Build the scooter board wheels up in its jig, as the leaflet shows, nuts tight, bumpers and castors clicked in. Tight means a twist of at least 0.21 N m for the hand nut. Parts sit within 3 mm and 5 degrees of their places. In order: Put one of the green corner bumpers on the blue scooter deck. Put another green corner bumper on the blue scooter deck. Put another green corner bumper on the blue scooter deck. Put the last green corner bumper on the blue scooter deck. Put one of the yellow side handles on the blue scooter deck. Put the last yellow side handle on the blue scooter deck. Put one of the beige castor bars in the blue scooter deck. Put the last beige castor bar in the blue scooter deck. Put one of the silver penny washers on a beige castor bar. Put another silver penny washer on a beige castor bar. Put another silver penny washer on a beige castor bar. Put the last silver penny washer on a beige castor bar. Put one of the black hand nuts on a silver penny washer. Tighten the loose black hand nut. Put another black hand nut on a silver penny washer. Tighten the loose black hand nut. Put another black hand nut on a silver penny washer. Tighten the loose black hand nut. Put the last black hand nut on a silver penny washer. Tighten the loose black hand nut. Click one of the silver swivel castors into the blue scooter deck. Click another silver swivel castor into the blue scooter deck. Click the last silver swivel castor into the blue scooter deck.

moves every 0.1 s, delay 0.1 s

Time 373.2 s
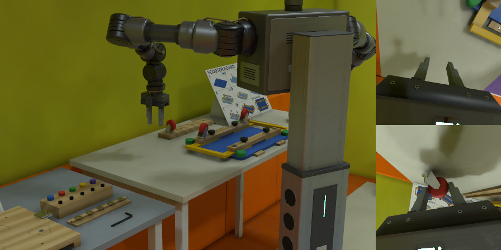C517 R633678902446564555464541416049e699583838 L472654768499600500587500451043e449554721

R498504496
R498505496
R498505496
R498505497
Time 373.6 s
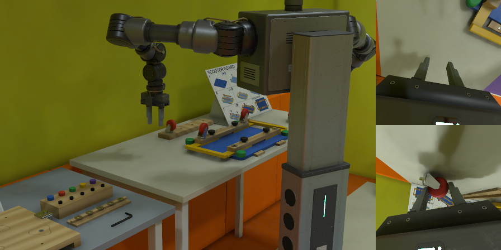C517 R632679901446564554464541416049e699584838 L472654768499600500587500451043e449554721

R499504497
R499503498
hold
hold
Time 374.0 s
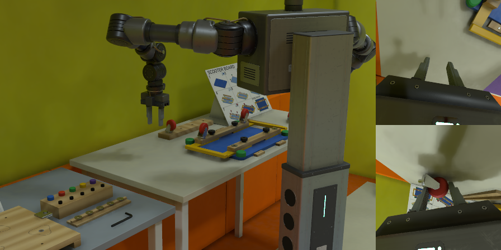C517 R632680900447564555464542417049e698585838 L472654768499600500587501451043e449553721

R500500500500500500500
hold
hold
hold
R500500500500500500519
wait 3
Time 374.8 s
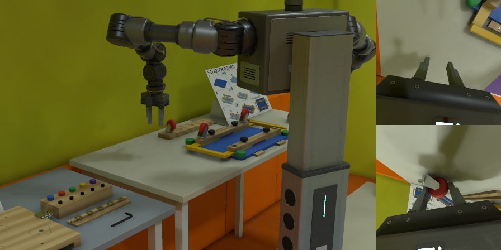C517 R632680900447564556464543417057e699585838 L472654768499600500587500451043e449554721

hold
hold
hold
R500495499499500500500
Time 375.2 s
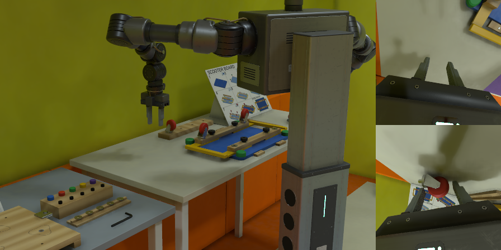C517 R632680900447564556464542417068e699585838 L472654768499600500587500451043e449553721

R500489498
R500478498499499500500
R501470498
R504468496
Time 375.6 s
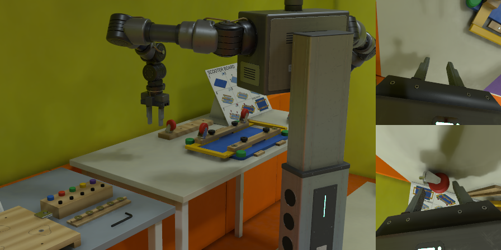C517 R632676900446564555464542416068e701582838 L472654768499600500587500451043e449554721

R507473492
R508484490
R508494491
R506500494
